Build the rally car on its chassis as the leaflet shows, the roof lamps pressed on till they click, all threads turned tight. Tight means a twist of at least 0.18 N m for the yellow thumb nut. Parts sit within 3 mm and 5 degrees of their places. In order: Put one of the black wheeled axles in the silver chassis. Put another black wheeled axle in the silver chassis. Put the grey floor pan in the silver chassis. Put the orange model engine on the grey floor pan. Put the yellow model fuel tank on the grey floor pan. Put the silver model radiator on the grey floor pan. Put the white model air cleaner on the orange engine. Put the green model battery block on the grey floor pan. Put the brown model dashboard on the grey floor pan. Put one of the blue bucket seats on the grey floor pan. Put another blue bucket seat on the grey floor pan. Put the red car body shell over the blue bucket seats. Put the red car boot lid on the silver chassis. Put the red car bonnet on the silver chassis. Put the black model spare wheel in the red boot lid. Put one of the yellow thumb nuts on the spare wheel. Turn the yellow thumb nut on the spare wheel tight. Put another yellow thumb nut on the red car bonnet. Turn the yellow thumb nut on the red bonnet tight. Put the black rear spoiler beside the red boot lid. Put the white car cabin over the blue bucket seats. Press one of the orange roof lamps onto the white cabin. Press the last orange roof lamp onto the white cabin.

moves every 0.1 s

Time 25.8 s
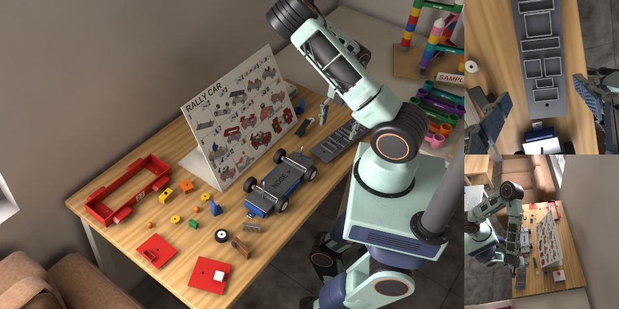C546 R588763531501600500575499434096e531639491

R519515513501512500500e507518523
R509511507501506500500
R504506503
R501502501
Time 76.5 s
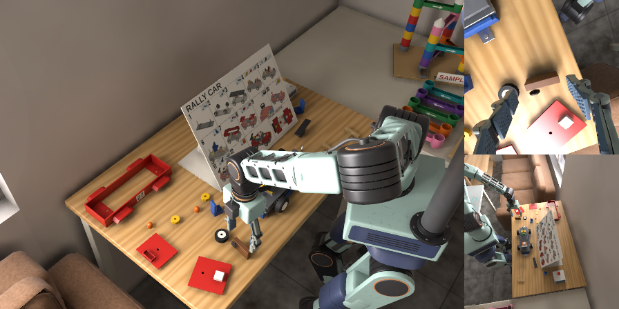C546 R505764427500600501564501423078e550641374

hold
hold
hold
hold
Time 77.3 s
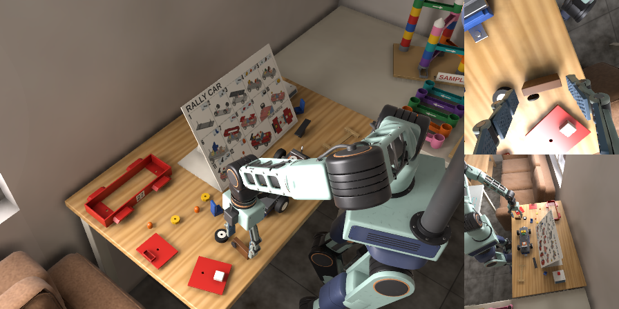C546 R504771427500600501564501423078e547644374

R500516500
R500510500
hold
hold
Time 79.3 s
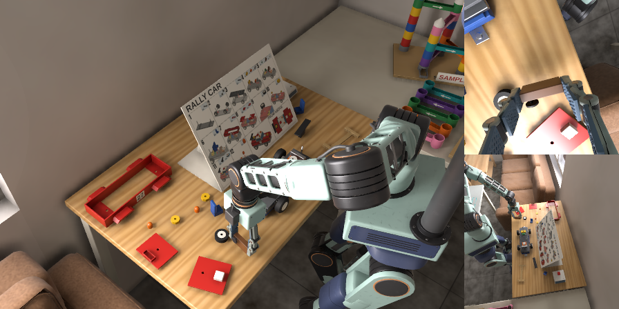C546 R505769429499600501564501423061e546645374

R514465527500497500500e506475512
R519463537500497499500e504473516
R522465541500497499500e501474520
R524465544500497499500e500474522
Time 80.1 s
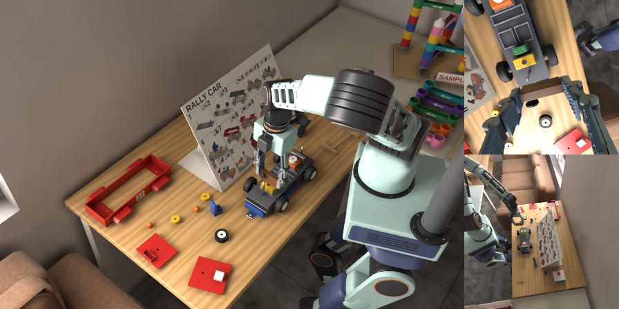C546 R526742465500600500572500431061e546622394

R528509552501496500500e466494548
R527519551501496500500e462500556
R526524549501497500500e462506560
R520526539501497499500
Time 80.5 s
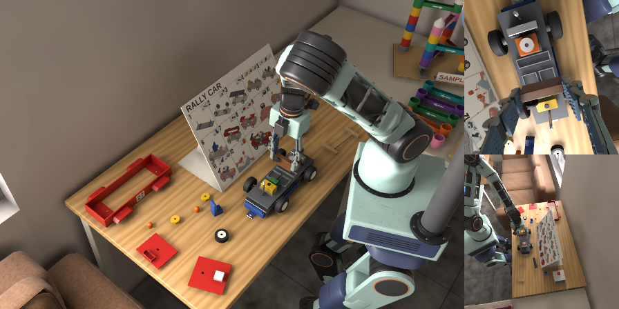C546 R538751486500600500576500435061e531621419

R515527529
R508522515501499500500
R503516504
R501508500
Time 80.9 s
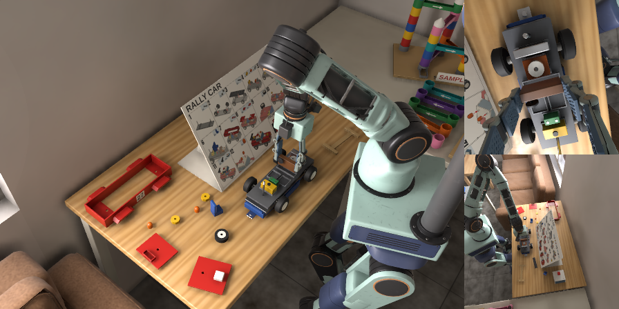C546 R542760491500600500577500436061e522627433

hold
hold
hold
R499503499
R499507499500501500500
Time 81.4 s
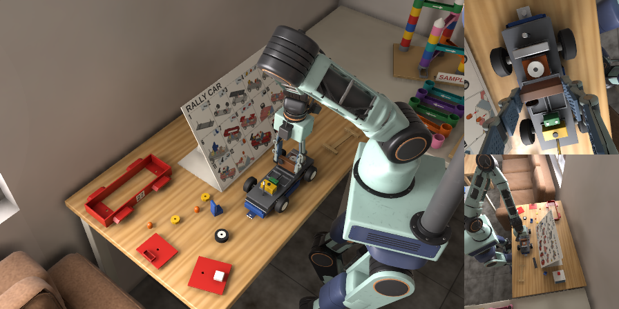C546 R541761491500600500577500436061e522627433

R500507500
R500506500
R500505500
R500505500
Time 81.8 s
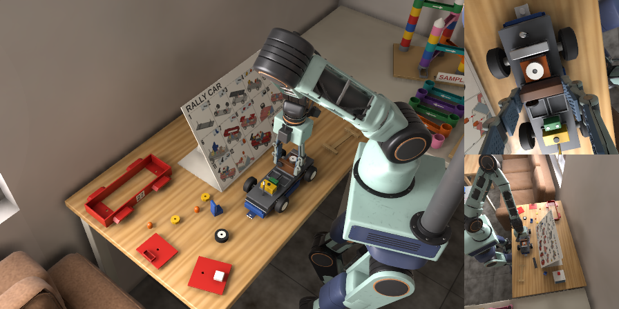C546 R541763491500600500576500435061e520629435

R500503500
hold
hold
R500500500500500500510
R500500500500500500509
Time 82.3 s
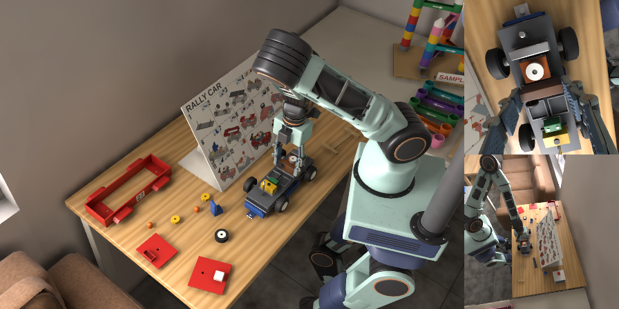C546 R541764491500600500576500435061e520630435

hold
hold
R500495501
R500486501
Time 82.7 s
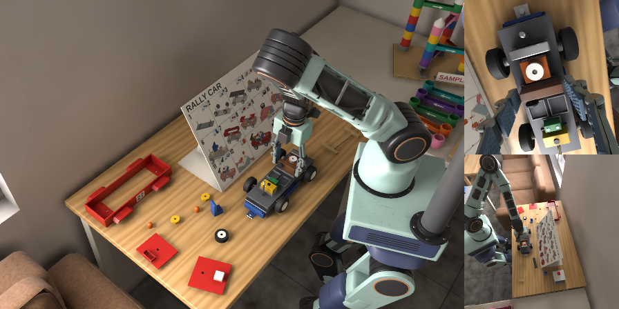C546 R541763492500600500576500435070e520629435

R496478498500497500495e514486483
R489474493500493500500
R476475486500485499485
R461479478500476499500
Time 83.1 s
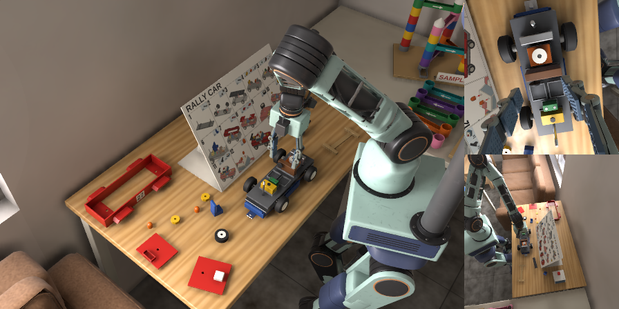C546 R536753489500600500583500445059e528622425

R452484471500470500476e519493464
R449487469500468500500
R449493470500468500481
R448501469499467500500
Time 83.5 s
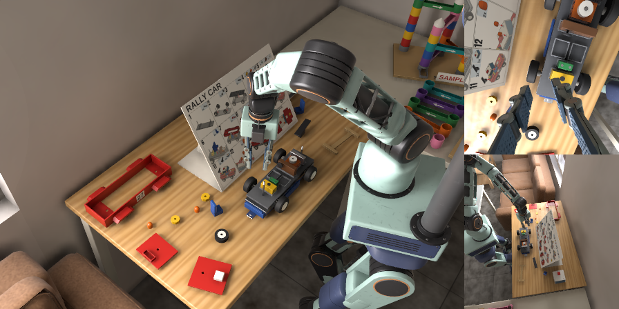C546 R514747477501600501599499489029e534621411

R449510469499468501500
R450518471499469501500e487516492
R457523475500473501500
R464525479500478501500
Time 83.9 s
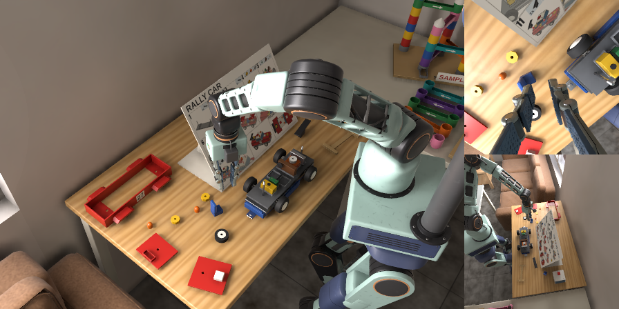C546 R492754464501600501594498535025e530628407

R476520486499485501500
R485516492499490501500
R493510496
R498504499500499501500
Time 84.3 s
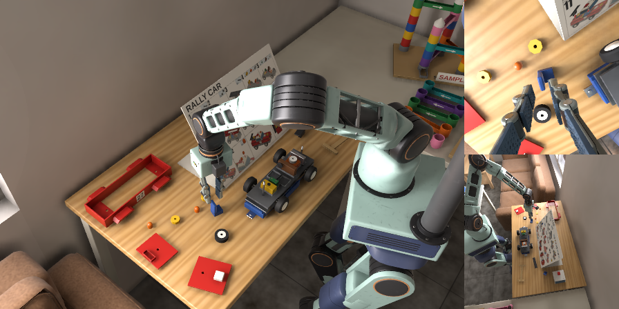C546 R485761460501600501587499549025e525633408

R500501500
hold
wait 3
R501500500
hold
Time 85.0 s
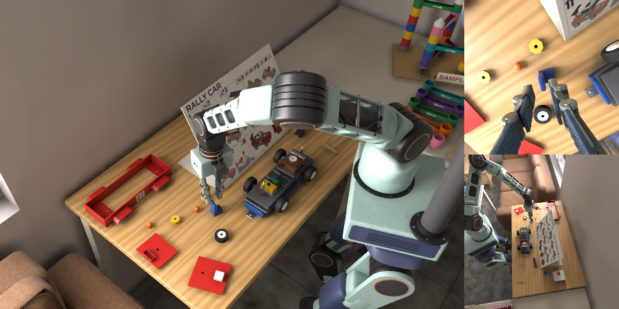C546 R485762460500600501587499550025e525633408

hold
hold
R500506500
R500513500
R500518501
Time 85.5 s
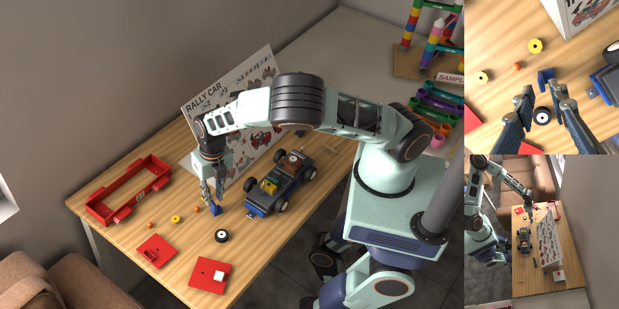C546 R485764460500600501587499550025e524634408

R500518501
R500514500e493510501
R500509500e496507500
R500505500e498504500
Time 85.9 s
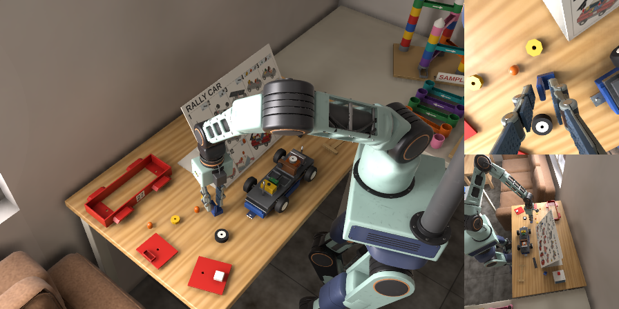C546 R485771460501600501587499550025e521638409

hold
hold
R500500500500500500475
hold
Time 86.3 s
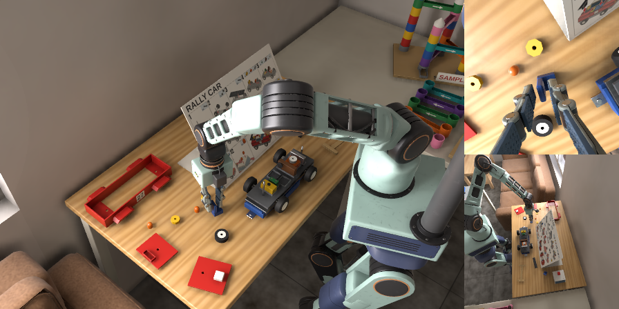C546 R485771460500600501587499550018e521639409

hold
hold
hold
hold
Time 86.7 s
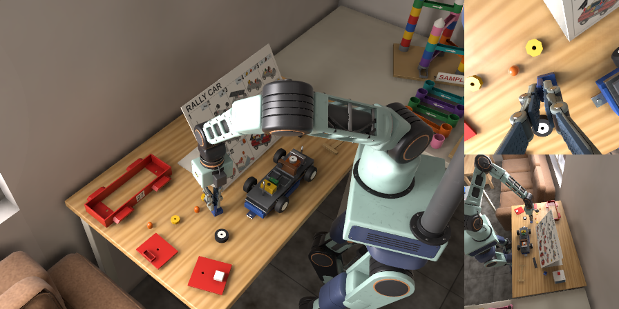C546 R485771460500600501587499550008e521639409

hold
hold
R501491501
R504481502500499500500
R515473508499497500500
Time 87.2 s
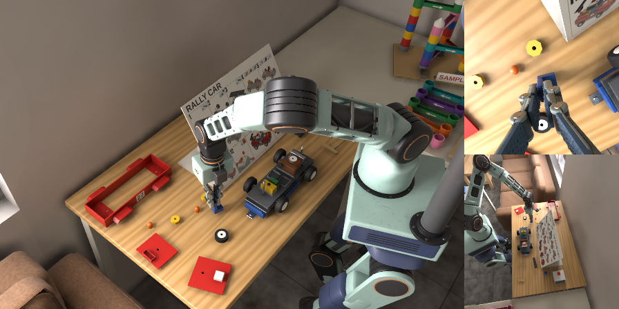C546 R486767461500600501587499550008e523636409

R527469515500494500500
R537468521500492500500e522469511
R542470524500490499500
R545474527500489498500
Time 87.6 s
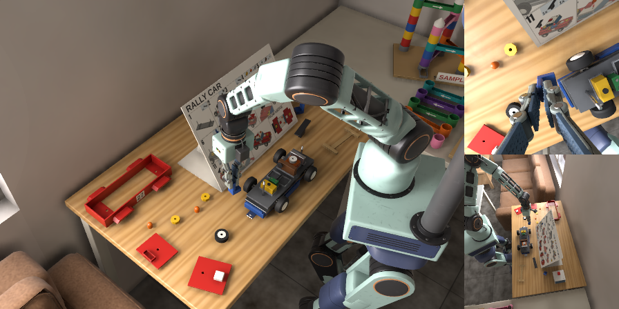C546 R499755467499600501581500558008e533621415

R547480528500489498500
R548490528501489499500
R547500528501490499500
R540511524501491499500e499495529
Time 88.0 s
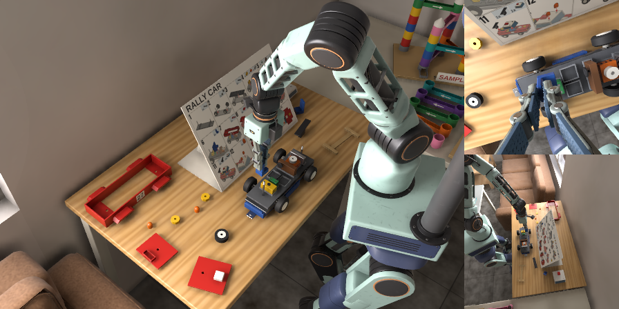C546 R522748480500600500569500572008e541611427

R529517518500493499500e491502526
R515518509e488506518
R505515503e489507510
R501508500
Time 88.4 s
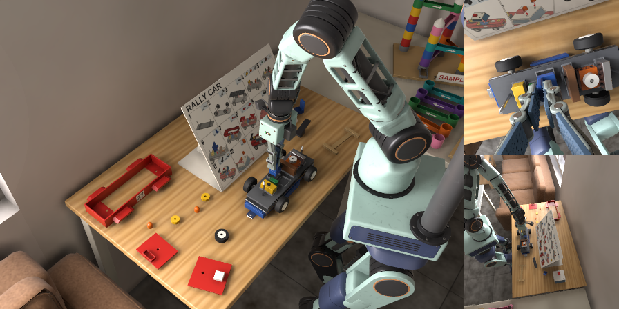C546 R530756485501600500565499576008e537613436

hold
hold
hold
R499504500
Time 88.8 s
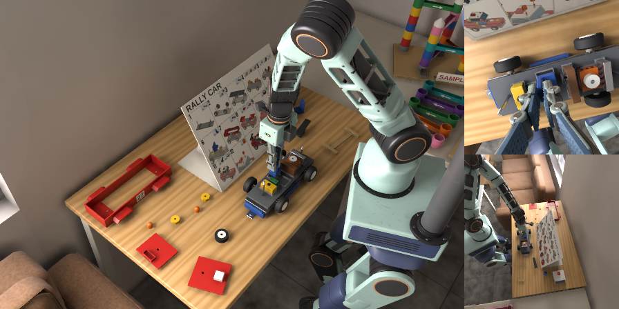C546 R530756485501600500565499576008e537613436

R499507500
R499507500
R500506500
R501505500
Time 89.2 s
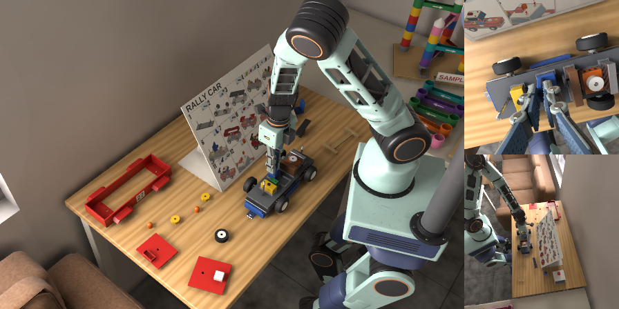C546 R530759485501600500565499576008e534615438

R500505500
R500503500
hold
hold
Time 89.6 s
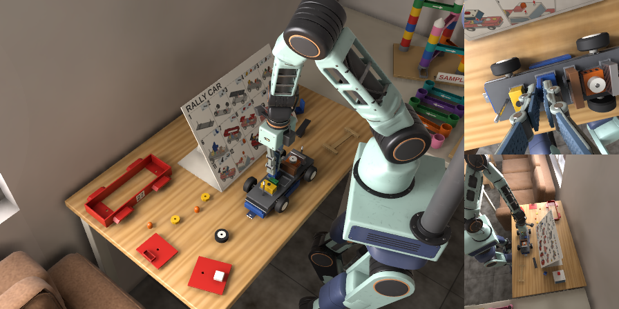C546 R530760485501600500565499576008e534615439

R500500500500500500510
R500500500500500500509
hold
hold
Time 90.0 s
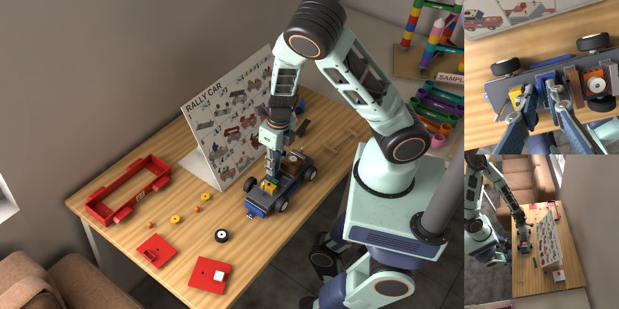C546 R530760485501600500565499576017e534615439

R500495500
R500486500
R502479505500501500500
R506477516500503500500
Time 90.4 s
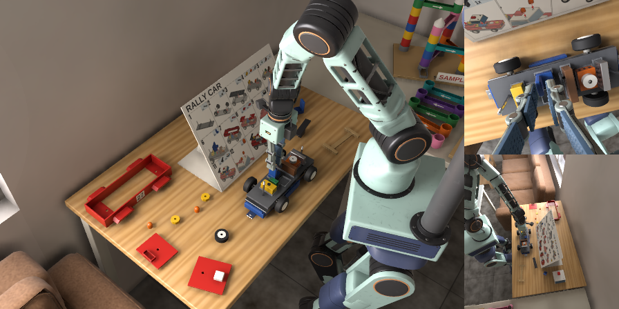C546 R531754486501600500566499575017e538612436

R511481531500505500503e504496508
R516490546500508500500e492505523
R519497556500510500504e485511535
R521502559500511500500e483516541
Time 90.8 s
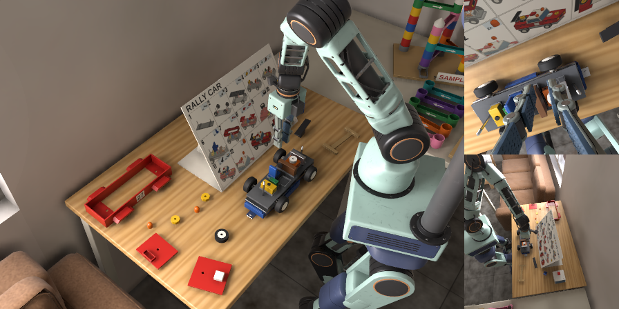C546 R538750507500600500575500566021e536613446

R521503557500511500500
R520504558501511499500
R520504558501511499504
R520504557501511500500e494523544
